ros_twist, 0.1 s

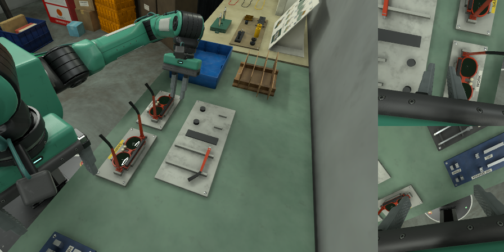R 524 -29 1019, 0 0 -100, 0 -100 0, 110. L 420 410 896, 10 -35 -93, -96 -27 0, 22. Base. Camera 768 -49 1343, -38 58 -72, 81 58 5

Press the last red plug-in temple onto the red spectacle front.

right_twist: {linear: {x: 0.000, y: 0.000, z: 0.000}, angular: {x: 0.00, y: 0.00, z: 0.00}}
right_gripper: {position: 0.110}
left_twist: {linear: {x: 0.126, y: 0.016, z: -0.013}, angular: {x: 0.68, y: 0.17, z: 0.04}}
left_gripper: {position: 0.022}
cmd_vel: {linear: {x: 0.000, y: 0.000}, angular: {z: 0.00}}
